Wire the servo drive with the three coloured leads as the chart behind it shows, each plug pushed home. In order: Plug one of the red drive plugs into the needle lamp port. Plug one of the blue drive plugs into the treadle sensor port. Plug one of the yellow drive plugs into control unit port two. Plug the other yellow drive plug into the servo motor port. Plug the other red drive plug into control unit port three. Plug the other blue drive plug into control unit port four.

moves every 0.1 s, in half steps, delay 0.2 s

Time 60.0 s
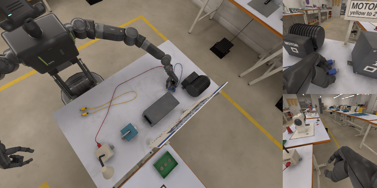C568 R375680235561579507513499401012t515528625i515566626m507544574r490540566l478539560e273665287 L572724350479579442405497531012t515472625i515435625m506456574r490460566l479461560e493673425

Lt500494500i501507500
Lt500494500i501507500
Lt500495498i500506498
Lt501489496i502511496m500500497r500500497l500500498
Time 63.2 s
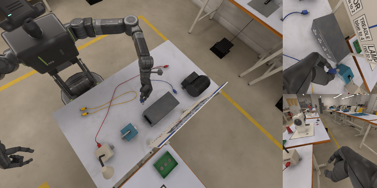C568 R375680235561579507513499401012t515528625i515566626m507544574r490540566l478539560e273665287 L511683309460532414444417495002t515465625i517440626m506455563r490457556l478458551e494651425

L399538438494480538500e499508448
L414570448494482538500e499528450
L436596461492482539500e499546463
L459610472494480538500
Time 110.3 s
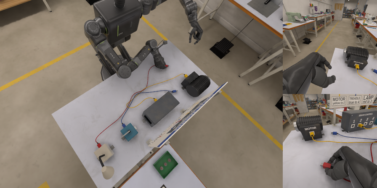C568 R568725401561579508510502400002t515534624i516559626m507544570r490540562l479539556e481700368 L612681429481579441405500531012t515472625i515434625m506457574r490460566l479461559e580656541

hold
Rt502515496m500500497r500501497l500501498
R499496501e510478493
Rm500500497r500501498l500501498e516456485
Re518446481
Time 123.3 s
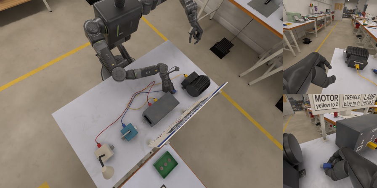C568 R580725343561579496490502400003t515533624i516559625m507543572r490540564l479539558e475688355 L612681429481579441405500531012t515472625i515434625m506457574r490460566l479461559e580656541

Rm500500497r500500497l500500498
Rt501515495m500500497r500500497l500500498
hold
R497494500m500500497r500501497l500501498
R494476505
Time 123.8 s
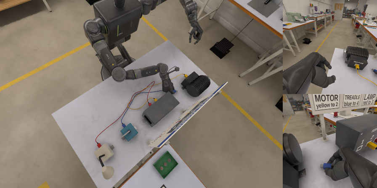C568 R580725343561579496490502400003t515533624i516558625m507544567r490540560l479540554e475688355 L612681429481579441405500531012t515472625i515434625m506457574r490460566l479461559e580656541

R487454512
R470438532506502497500t501514496m500501498r499501499l500501499e490480482
R449434548512506495500e478484479
R433428542529516487500e464492476
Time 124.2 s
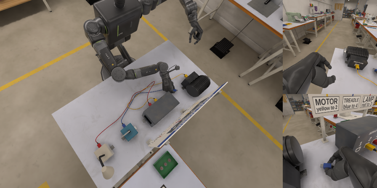C568 R579720344562579496490502401002t515534624i516559625m507544565r490541557l479541552e474686354 L612681429481579441405500531012t515472625i515434625m506457574r490460566l479461559e580656541

R420426516548524481500r500502499
R409440477558528477500
R402460445559530476500
R397482431559530476500e389528473
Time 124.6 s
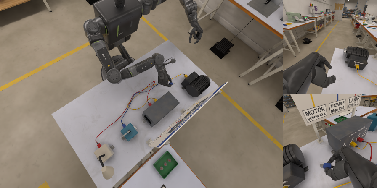C568 R565705351569572506480527406003t515534624i516559625m507545563r490543556l478542551e463686347 L612681429481578441405500531012t515472625i515434625m506457574r490460566l479461559e580656541

R395494425561530478500e382528480
R396500427558530477500e381528491
R396502430558530477500e384526503
R396504430558530477500e385522510
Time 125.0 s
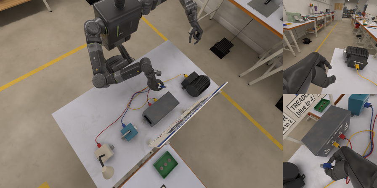C568 R545701338582554516470566431003t515534624i516559625m507545563r490543556l478542551e439692343 L612681429480579441405500531012t515472625i515434625m506457574r490460566l479461559e580656541

R396506430559530476500
R397518431556528476500
R406532434556528476500
R428554444553526479500
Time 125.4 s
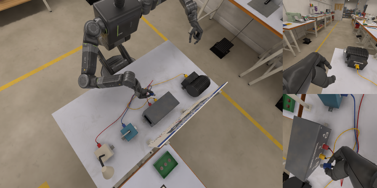C568 R527701326592536516471589465003t515534624i516559625m507545563r490543556l478542551e422695345 L612681429481579441405500531012t515472625i515434625m506457574r490460566l479461559e580656541

R454566452548524481500
R484560461533518486500
R504540469517510492500
R512518481
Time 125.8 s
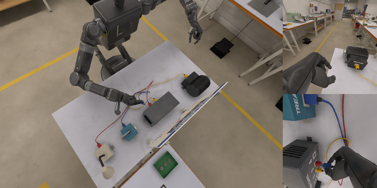C568 R512712312599515506485598509003t515534624i516559625m507545563r490543556l478542551e408702352 L612681429481579441405500531012t515472625i515434625m506457574r490460566l479461559e580656541

R508504490501502499500
R503498494
R500498497
hold
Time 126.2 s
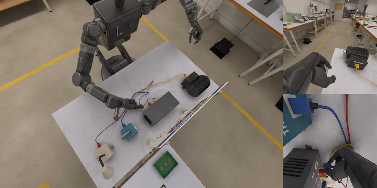C568 R514716308599512504488598515003t515534624i516559625m507545563r490543556l478542551e411703352 L612681429481579441405500531012t515472625i515434625m506457574r490460566l479461559e580656541

R500498500
hold
hold
hold
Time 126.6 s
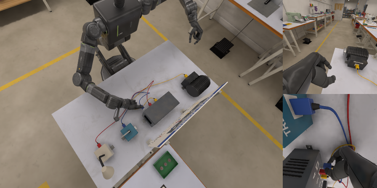C568 R514716308599512504488598514003t515534624i516559625m507545563r490543556l478542551e411703352 L612681429481579441405500531012t515472625i515434625m506457574r490460566l479461559e580656541

R504498499503500500500
R510500496
R509500495503500500500
R504500496
R503496494
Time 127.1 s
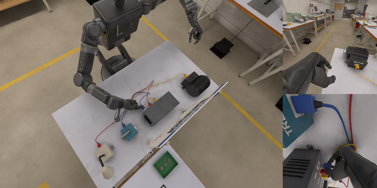C568 R516716307599512504488598516003t515534624i516559625m507545563r490543556l478542551e413703351 L612681429481579441405500531012t515472625i515434625m506457574r490460566l479461559e580656541

R505496493
R506496492501500499500
R505496493
hold
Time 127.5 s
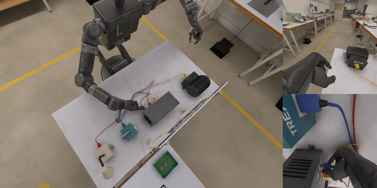C568 R517716306599512504488598516003t515534624i516559625m507545563r490543556l478542551e415703351 L612681429481579441405500531012t515472625i515434625m506457574r490460566l479461559e580656541

hold
hold
R504496496t503522491i504478490r500500501
R506496492501500499500t505533484i507467483
R506496492503500500500t506533483i506467482
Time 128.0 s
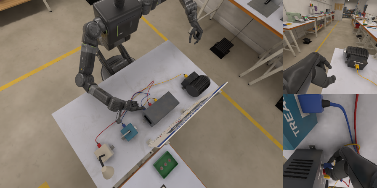C568 R517716305599512504488598517003t515534624i516559625m507545563r490543556l478542551e416703350 L612681429481579441405500531012t515472625i515434625m506457574r490460566l479461559e580656541

R506494492t507532484i504466481r500500499
R507494493501500499500
R506496495501500499500i507466482
hold
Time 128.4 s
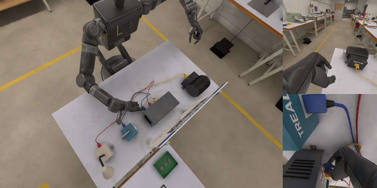C568 R518716304599512505487597519001t513536623i516559625m507545563r490543556l478542551e418702350 L612681429481579441405500531012t515472625i515434625m506457574r490460566l479461559e580656541

R504496496
hold
hold
R506494495501500499500t509531485
R508492490
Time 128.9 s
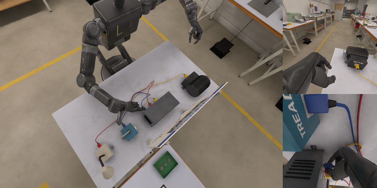C568 R518715304599512505488597519001t513536623i516559625m507545563r490543556l478541551e419702349 L612681429481579441405500531012t515472625i515434625m506457574r490460566l479461559e580656541

R509492489503500497500
R511492488
R513490488503500497500
R513490488t511531485i507466482
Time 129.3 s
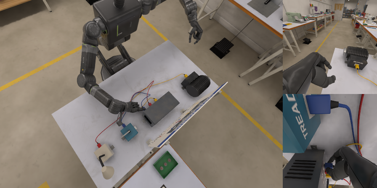C568 R518715303599512506487597521000t512537623i516560625m507545563r490543556l478541551e420702349 L612681429481579441405500531012t515472625i515434625m506457574r490460566l479461559e580656541

R512490489
hold
hold
Rt512529486
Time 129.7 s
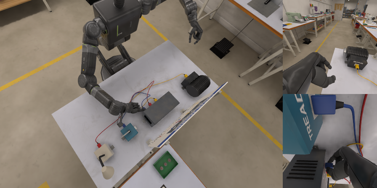C568 R519715302599512507487597523000t512538623i516561626m507545563r490543556l478541551e422701348 L612681429481579441405500531012t515472625i515434625m506457574r490460566l479461559e580656541

hold
R506494495497502497500t507515494i503481493
R504496496493504498500t499500500i500499500
R501498499492504500500t500499500i500501500
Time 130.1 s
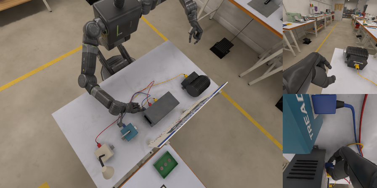C568 R519715302599512507487597522000t512538623i516561626m507545563r490543556l478541551e422701348 L612681429481579441405500531012t515472625i515434625m506457574r490460566l479461559e580656541

R500500500492502500500t500498500i500501500
R499502501t501498500i500501499
R497500500497500500500t501498500i500502500
R496500501t503494501i500504500m500500502r500498503l500499501
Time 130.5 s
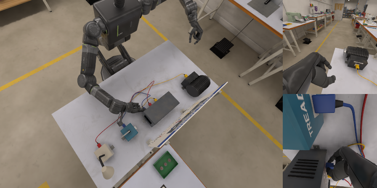C568 R520715302599511504488598517004t511535623i515563626m507545563r490543556l478541551e420702349 L612681429481579441405500531012t515472625i515434625m506457574r490460566l479461559e580656541

Rt504492501i500502500m500499507r500497504l501498505
R486496502t503494501m500500505r500498506l500499504
R466490501m500500503l500499503
R444476507m500499504l500500502
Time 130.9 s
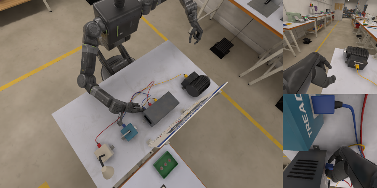C568 R519715302599512504488598517011t514528624i515566626m507544568r490540560l478540555e419702349 L612681429481579441405500531012t515472625i515434625m506457574r490460566l479461559e580656541

R428454519497500500500r500500502
R426432537m500499504r500500502l501500502
R431414552500500500500t500501500r500500502e419460509
R442408558m499501502r500500502l500500502
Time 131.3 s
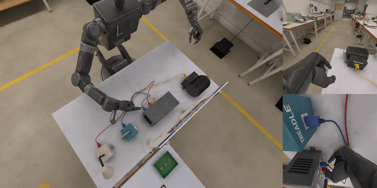C568 R508709304599512503488598516012t515527624i515566626m507543572r490540563l478540557e410700350 L612681429481579441405500531012t515472625i515434625m506457574r490460566l479461559e580656541

R452412554r500500502
R462426545
R473446533
R483466520
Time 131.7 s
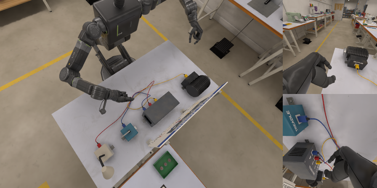C568 R496690316599512503488598516012t515528624i515566626m506543574r490540566l478540559e393691352 L612681429481579441405500531012t515472625i515434625m506457574r490460566l479461559e580656541

R492484510
hold
hold
hold
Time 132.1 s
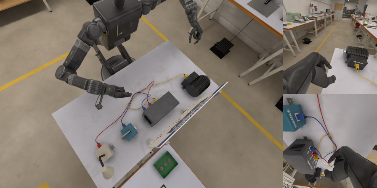C568 R493686319599512503488598516012t515528624i515566626m506543574r490540566l478540559e391688353 L612681429481579441405500531012t515472625i515434625m506457574r490460566l479461559e580656541

R499498501
hold
hold
hold
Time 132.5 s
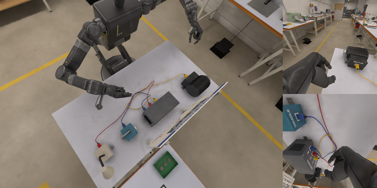C568 R493686319599512504488598516012t515528624i515566626m506543574r490540566l478540559e391689353 L612681429481579441405500531012t515472625i515434625m506457574r490460566l479461559e580656541

hold
hold
hold
hold
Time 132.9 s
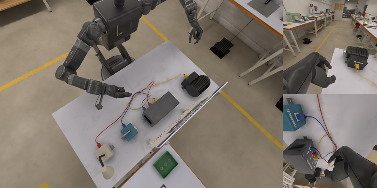C568 R493686319599512504488598516012t515528624i515566626m506543574r490540566l478540559e391689353 L612681429481579441405500531012t515472625i515434625m506457574r490460566l479461559e580656541

done
